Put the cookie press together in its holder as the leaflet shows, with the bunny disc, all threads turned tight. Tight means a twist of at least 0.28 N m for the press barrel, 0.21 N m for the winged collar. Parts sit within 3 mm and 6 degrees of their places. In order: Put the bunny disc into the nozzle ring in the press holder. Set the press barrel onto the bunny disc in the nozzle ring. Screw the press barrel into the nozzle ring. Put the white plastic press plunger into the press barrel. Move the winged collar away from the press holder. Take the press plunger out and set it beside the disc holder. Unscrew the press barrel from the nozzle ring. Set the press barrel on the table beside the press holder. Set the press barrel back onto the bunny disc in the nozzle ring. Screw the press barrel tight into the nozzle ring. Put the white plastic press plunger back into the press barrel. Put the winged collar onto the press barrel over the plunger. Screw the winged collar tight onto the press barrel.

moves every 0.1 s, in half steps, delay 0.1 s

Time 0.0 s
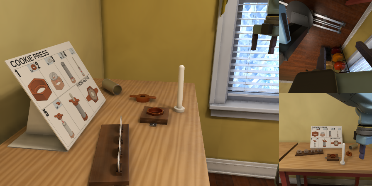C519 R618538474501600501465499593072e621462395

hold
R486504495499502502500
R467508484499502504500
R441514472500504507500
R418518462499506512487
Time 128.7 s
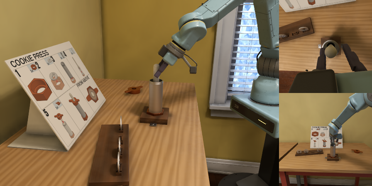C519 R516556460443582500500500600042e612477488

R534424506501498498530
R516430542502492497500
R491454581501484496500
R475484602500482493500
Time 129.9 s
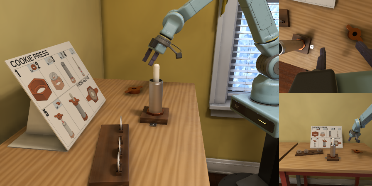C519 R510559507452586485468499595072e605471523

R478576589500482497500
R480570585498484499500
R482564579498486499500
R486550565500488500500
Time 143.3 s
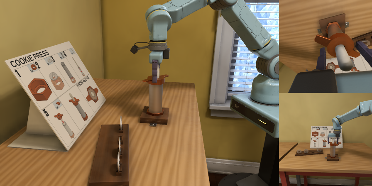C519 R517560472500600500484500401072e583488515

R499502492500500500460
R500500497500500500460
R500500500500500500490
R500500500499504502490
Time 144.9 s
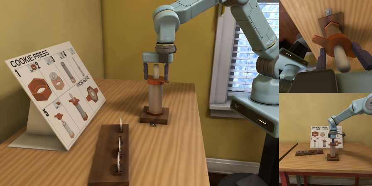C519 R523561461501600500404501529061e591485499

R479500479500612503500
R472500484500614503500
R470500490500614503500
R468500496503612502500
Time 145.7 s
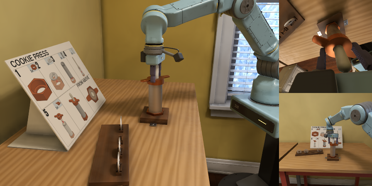C519 R513561457500600499542501591061e588496484

R483498522503612500500
R487498527500612500500
R493498530500610500500
R500498530500614500500
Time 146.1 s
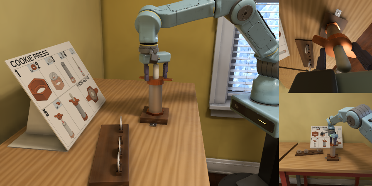C519 R509561461500600500596500528061e587499480

R507498528500612500500
R512498527500612500500
R516498525500612500500
R523498520500614500500
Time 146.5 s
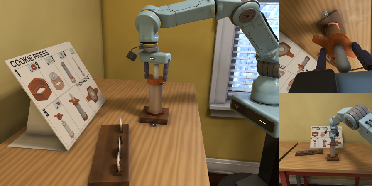C519 R510562468500600500578500437061e591500475

R523498515500606500500
R521498509500590500500
R519496505500572500500
R514496501499552502500
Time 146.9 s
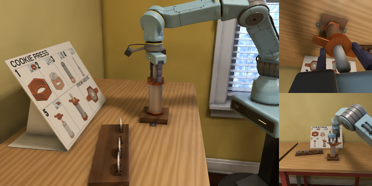C519 R515562471500600500514500401061e596501468

R510498500499532502511
R504498501498516499500
hold
hold
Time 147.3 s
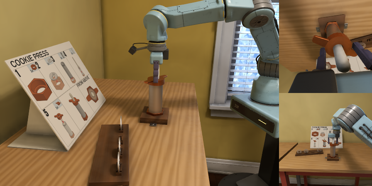C519 R516561471500600500493500400072e597501467

hold
R500500500
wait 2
R499490504
R501480508
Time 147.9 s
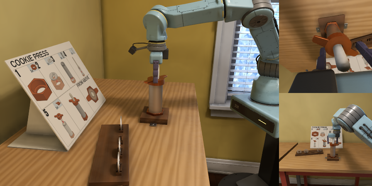C519 R516561471501600500493500400072e597501467

R502476507
R499480502500496500500
R490488500500474500500
R484496498500448500500
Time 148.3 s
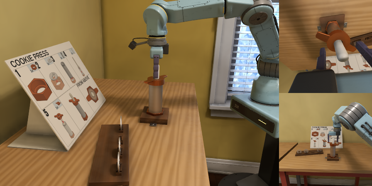C519 R516557472500600500497500400072e598499469

R478500493500422500500
R473502489500404500500
R471502485500394500500
R476500479501394498500
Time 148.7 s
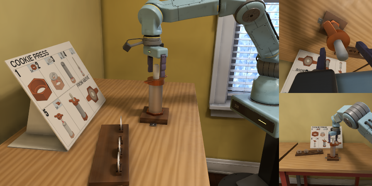C519 R511557471500600500556500417072e593498475

R481500473501392498500
R486502469500392500500
R494502468500394500500
R500500467500392500500
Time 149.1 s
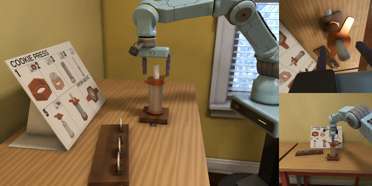C519 R507557465500600500599500484072e587499480

R506500469500392500500
R512500471500394500500e502494504
R519500472501394498500
R524502475501392498500
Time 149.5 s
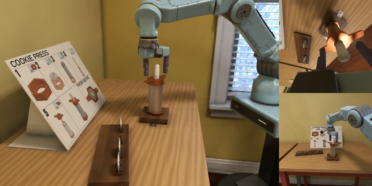C519 R509556458499600500579500561072e587498483

R528500483500392500500
R530500490500394500500
R534502496501392498500
R532500502501394498500
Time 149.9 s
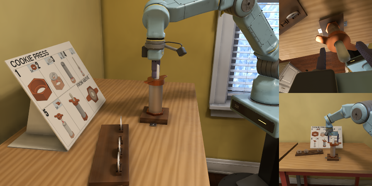C519 R515557455500600500509500600072e589494486

R531498509500394500500
R529500515500394500500
R527500521500392497500
R522500524500394497500
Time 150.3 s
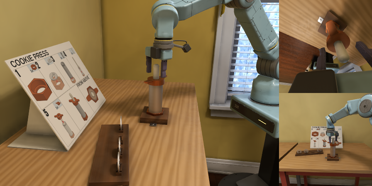C519 R522556457500600500434500575072e592487493

R515500529500394500500
R511500531500392500500
R504500531500396500500
R497502530498396499500
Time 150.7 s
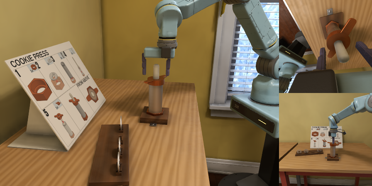C519 R525556464500600500400500494072e593483503

R490500530498400499500
R487500527500402500500
R482502524500402500500
R478502519500402500500
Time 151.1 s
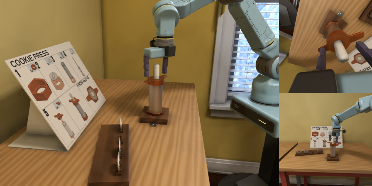C519 R523556469500600500425500434072e590483509

R476502515500408500500
R478498509498420499500
R481500505500438497500
R485500503500456500500
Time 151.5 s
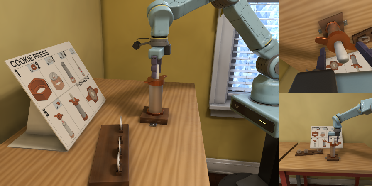C519 R518556472500600499480499402072e585486514

R492506501500472500500
R497514500500488500500
R498520499
R501520498
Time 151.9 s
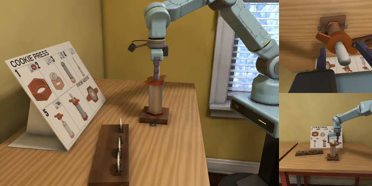C519 R516559473500600500498500400072e583488515

R500516497500502500496
R499510494
R500504493500500500460
R501500496500500500460
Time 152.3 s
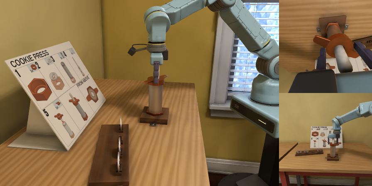C519 R516561472500600500497500400066e582489515

R500500497500500500460
R500500500500500500490
R500500500500500500490
R500500500500500500490
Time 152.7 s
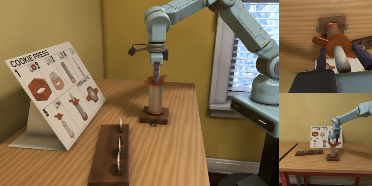C519 R516561471500600500497500400061e582489515

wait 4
R506500499500526500500
R514500498500554500500
R520500493500576500500
R523500490502592501500
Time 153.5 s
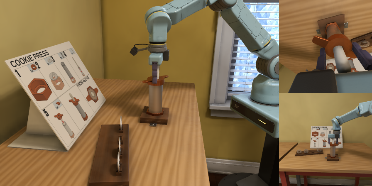C519 R518561471500600500478500402061e583488514

R521500486502598501500
R519500482500600500500
R514500478500600500500
R509500474502600501500
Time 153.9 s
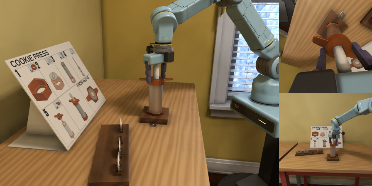C519 R523562467500600500414500450061e589485507

R505500474502604501500e516500457
R499500472499606502500
R493500472500604503500
R488498473502606501500
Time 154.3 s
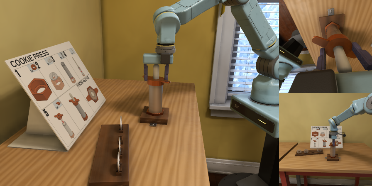C519 R523562462500600500403500526061e591486498

R483498477500606503500
R479498481500604503500
R475498486500606503500
R473498489500604503500
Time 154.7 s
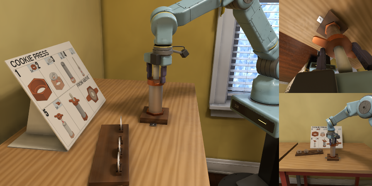C519 R520562457501600500444501583061e591489492

R472498497502604501500
R472498501502606501500
R472498507502606501500
R474498511502604501500
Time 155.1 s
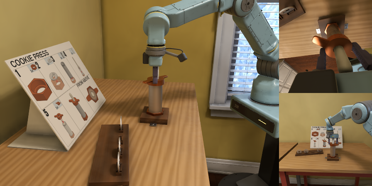C519 R514562456500600500521500598061e589494485

R478498516502606501500
R481498521502606501500
R486498525499604502500
R491498526499606502500
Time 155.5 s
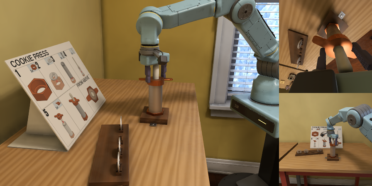C519 R509562459500600500585500553061e587499481

R497498528500606500500
R501498526500604500500
R506498525499598502500e515504477
R510498523500590503500
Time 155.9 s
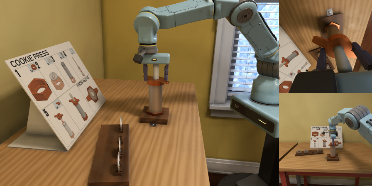C519 R508562465501600500597499476061e588500478

R509498517502574501500
R509498514500558500500
R507498510500544500500
R507498508500532500500
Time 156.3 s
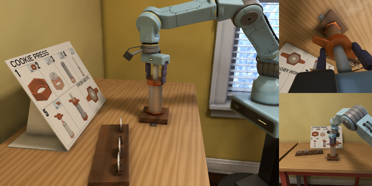C519 R511563469501600500569500428061e591501474

R506498505500528500500
R505498504500526500500
R503498502500520500500
R503498502500514500500
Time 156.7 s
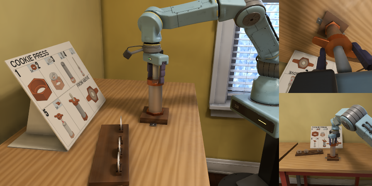C519 R512563470500600500551500414061e593501472

R503498502500510500500
R502498501500510500500
R502498501500512500500
R500500500500498500500
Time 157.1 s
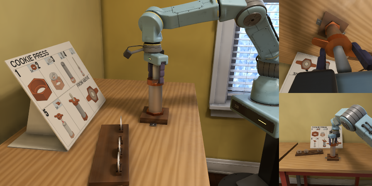C519 R512563470500600500547500412060e593501471

hold
hold
hold
hold
R500498500500500500512
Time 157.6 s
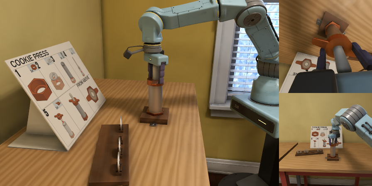C519 R512563470500600500548500412060e593501472

hold
hold
hold
R499492502500498500500
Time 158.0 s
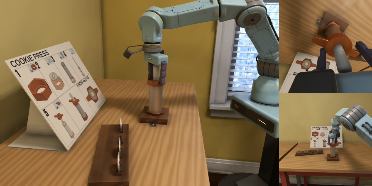C519 R512562470500600500548500412072e593501472

R496474505500492500500
R492454501500476500500
R486436492500446500500
R485428483500420500500
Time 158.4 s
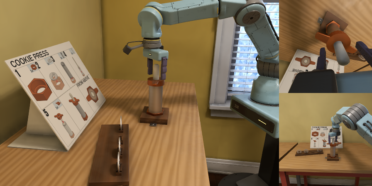C519 R511557471500600500555500417072e593499474

R491430483502406504500
R504444485504404511500
R523462490506410522500
R536476495505418529500
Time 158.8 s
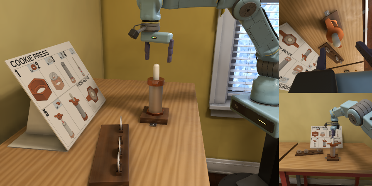C519 R510543467495600500595504468072e592494481

R544480496506420532500
R544480496503420532500
R544480496504424531500
R538482496504432528500
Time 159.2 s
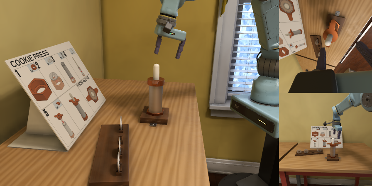C519 R518538466473596494591528530072e611477488

R529486495504448521500
R520490497502466514500
R510496497501484506500
hold
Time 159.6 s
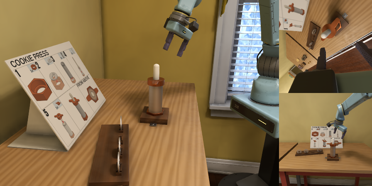C519 R525534465462591483566540563072e620469497

hold
hold
hold
hold
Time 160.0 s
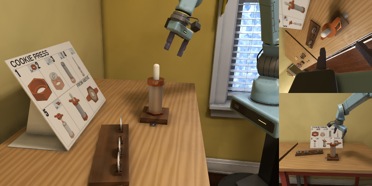C519 R525534465462591482565540564072e621469498

hold
hold
hold
hold
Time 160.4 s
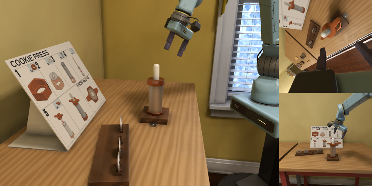C519 R525534465462591482565540564072e620469498

hold
hold
hold
hold
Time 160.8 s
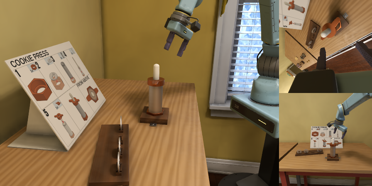C519 R525534465462591482565540564072e620469498

done
